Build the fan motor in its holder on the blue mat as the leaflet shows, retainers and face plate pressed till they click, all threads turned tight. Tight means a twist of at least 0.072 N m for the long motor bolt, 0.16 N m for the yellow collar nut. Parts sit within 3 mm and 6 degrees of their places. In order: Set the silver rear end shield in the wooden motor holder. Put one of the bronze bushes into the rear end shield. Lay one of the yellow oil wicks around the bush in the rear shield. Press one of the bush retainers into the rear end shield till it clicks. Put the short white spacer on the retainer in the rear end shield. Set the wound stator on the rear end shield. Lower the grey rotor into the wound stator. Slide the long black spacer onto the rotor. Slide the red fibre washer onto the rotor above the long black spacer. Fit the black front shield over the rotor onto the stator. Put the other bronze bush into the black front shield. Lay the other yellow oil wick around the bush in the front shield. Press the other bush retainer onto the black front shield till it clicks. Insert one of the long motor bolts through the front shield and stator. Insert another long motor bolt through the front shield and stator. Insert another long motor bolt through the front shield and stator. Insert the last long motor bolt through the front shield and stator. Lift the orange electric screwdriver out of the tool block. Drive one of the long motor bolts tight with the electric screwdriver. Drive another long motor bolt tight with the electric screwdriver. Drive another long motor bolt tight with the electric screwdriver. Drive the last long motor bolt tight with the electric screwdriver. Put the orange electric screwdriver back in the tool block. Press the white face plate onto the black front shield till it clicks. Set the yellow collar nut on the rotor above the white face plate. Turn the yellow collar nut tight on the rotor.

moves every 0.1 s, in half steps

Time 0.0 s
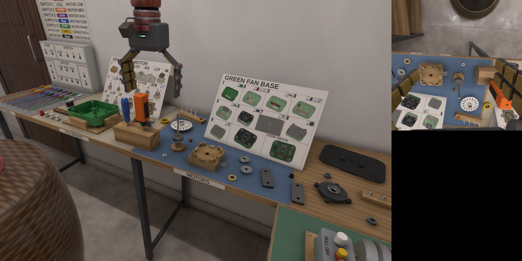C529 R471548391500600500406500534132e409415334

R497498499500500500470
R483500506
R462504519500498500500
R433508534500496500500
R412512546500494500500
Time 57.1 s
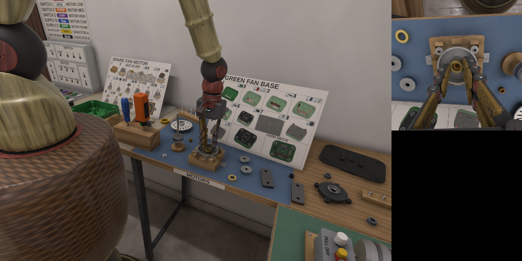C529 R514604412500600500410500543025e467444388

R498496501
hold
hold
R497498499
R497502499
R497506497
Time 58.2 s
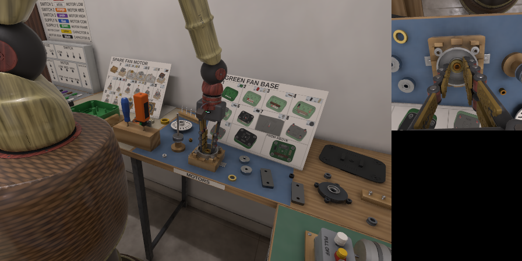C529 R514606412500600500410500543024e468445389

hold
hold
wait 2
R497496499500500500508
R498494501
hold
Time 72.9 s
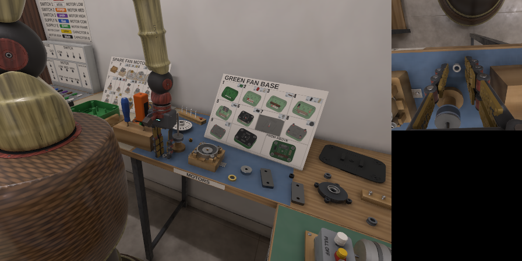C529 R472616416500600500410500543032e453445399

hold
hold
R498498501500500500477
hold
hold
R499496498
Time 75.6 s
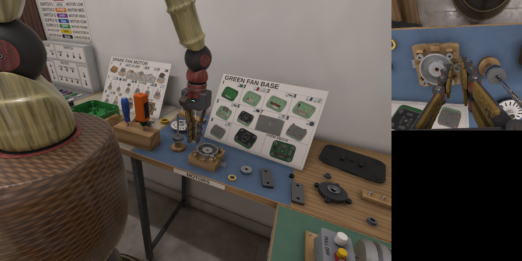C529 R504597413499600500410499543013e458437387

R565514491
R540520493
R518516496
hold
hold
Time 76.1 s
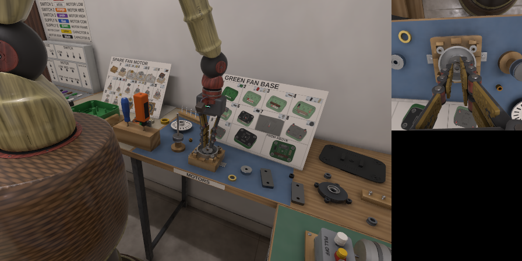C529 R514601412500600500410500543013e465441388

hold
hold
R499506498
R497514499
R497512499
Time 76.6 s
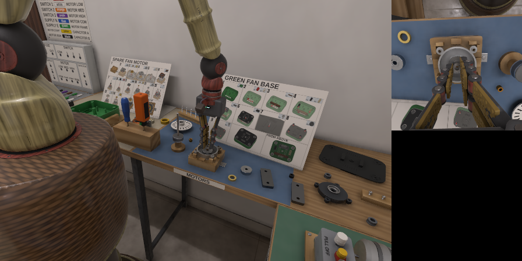C529 R514602412500600500410500543013e466442388

hold
hold
hold
R497500499
R497504499
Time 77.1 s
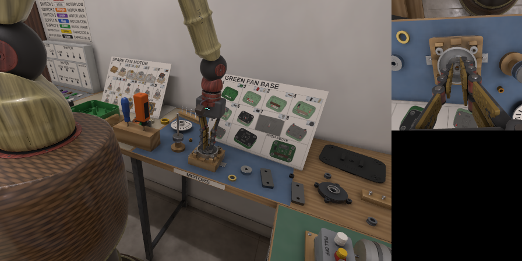C529 R514603412500600500410500543013e467443388

R497506499
R497506499
hold
R497496499
hold
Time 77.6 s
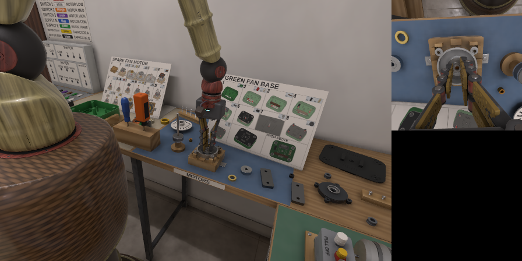C529 R514604412500600500410500543013e467444389

hold
hold
hold
hold
R497496499500500500511
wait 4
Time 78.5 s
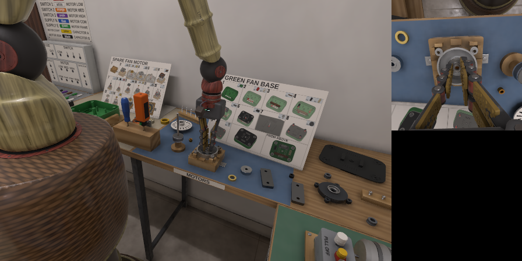C529 R514604412500600500410500543015e467444389

hold
hold
hold
R497472503502500499540
R496448514502502499540
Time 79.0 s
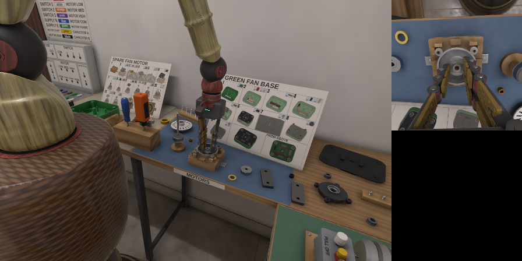C529 R514604412500600500410500543025e466443388

R494440546500504500540
R488454578498504501540
R471472598500504500540
R450486598500506500540
R427490587500506500540
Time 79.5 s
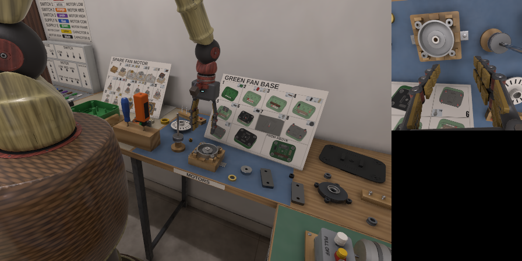C529 R508593431500600500412500547069e458438395

R413490575502506499533
R404488565503504501500
R399490558503504501500
R399490556503506501500
R396492555501506502500
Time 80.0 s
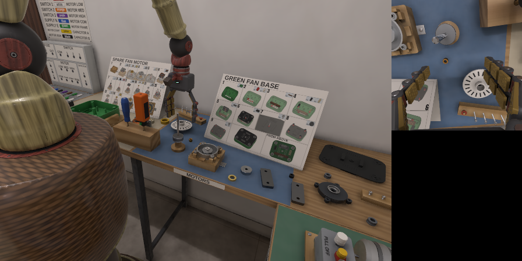C529 R485592448501600500414501551102e445436403

R397490557501506502500
R399492556
R398492554503504501500
R397494553503506503500
R398500554501506504500
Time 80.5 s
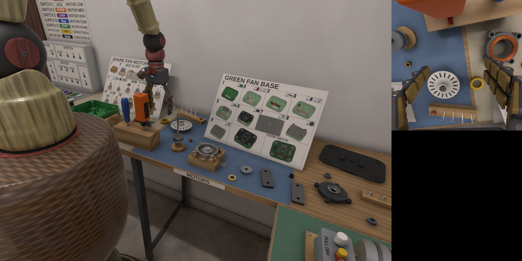C529 R462590462502600500416502554102e432434410

R404508553501506504500
R416522546501504502500
R433534534503504501500
R460540519
R482536508
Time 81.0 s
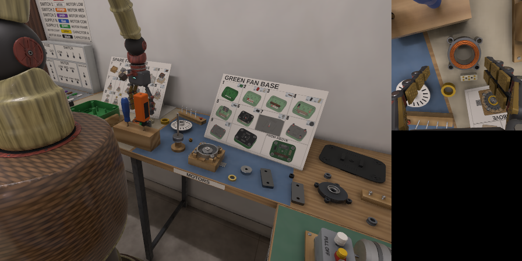C529 R440597474501600500419501558102e423439419

R496522499501502504500
hold
R501498497
hold
hold
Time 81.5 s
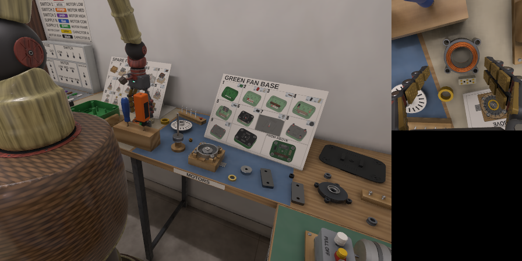C529 R439600474500600500419500559102e424441421

hold
hold
R505496496
hold
hold
hold
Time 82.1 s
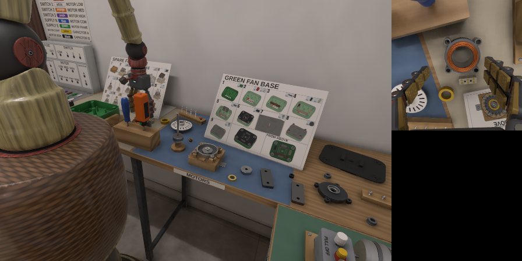C529 R439600474500600500419500559102e424441421

R484506495500504500500
R470516493500508500500
R474534492
R491544497
R499550498
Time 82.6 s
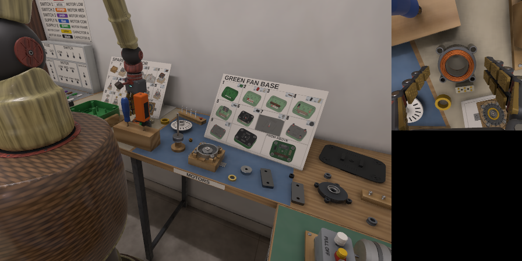C529 R435605473500600500421500562102e423445424

R501542497
R501526497502500499500
R501510497
R501502497
hold
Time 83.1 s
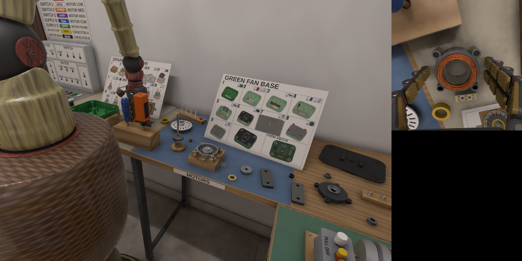C529 R435613474500600500421500562102e423449428

hold
R501496497500500500470
hold
hold
hold
hold
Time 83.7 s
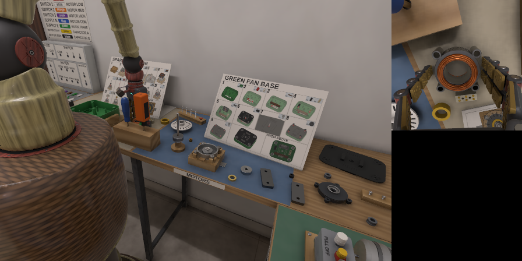C529 R435613473500600500421500562089e423449428

hold
hold
hold
hold
hold
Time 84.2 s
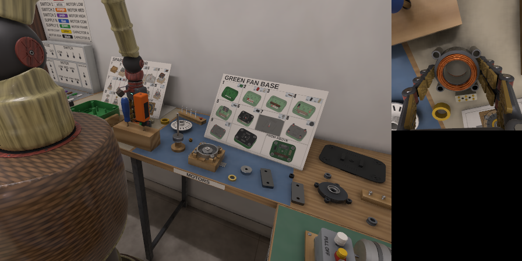C529 R435613474500600500421500562078e423449428

R501498497500500500490
hold
hold
hold
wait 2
R501472497
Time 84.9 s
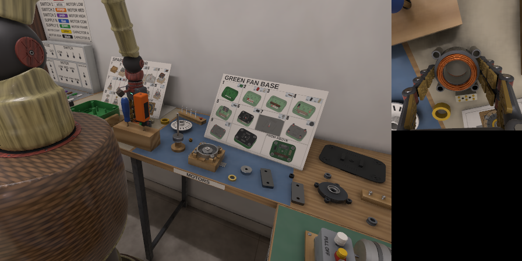C529 R435613473500600500421500562078e423449428

R505446496
R525418492502498499500
R549404482500496500500
R577420473501494502500
R598444466500494500500
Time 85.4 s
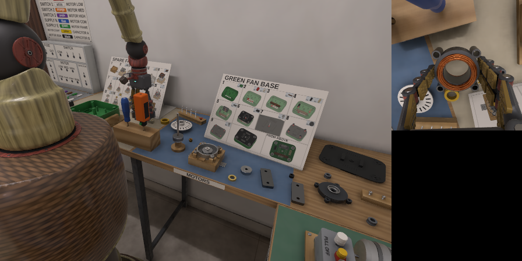C529 R441599471500600500420500560078e426438417

R610470462500494500500
R612480463499494498500
R612486461499494498500
R611488459499494498500
R611488459501494497500
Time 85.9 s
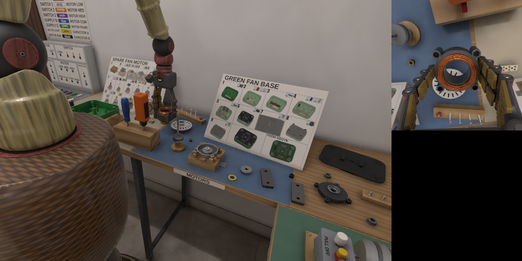C529 R471594460499600500417499555078e440437410

R611486459501494497500
R612486461501494497500
R611488459499494498500
R607488454499494498500
R603488447499494498500
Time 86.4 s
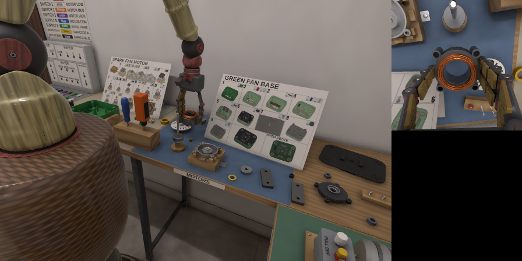C529 R499593450499600500414499551078e454440405

R594486433501494496500
R579486421501494496500
R550488404499494498500
R523490396499494498500
R501498399499494498500
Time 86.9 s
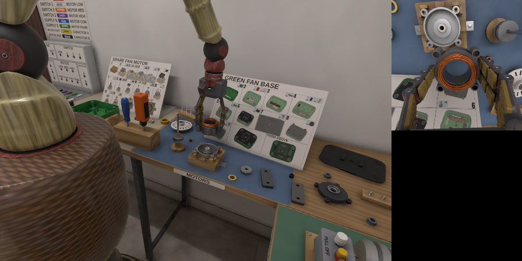C529 R516592429499600501411499546078e462439393

R493502416
R493512441498496501500
R497518465
R498512486
hold
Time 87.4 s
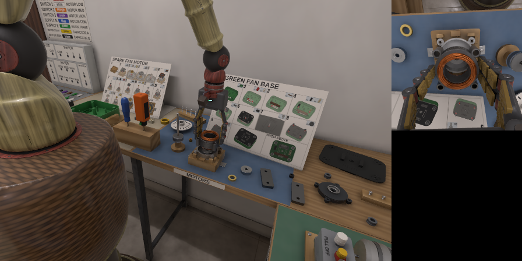C529 R515597415499600500410499544079e464440388

R499488498
R497488497
hold
hold
hold
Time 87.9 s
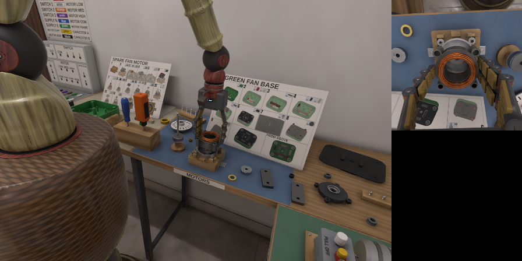C529 R515597415500600500410500544078e464440388

R496492501
hold
hold
hold
R494496487506498498500
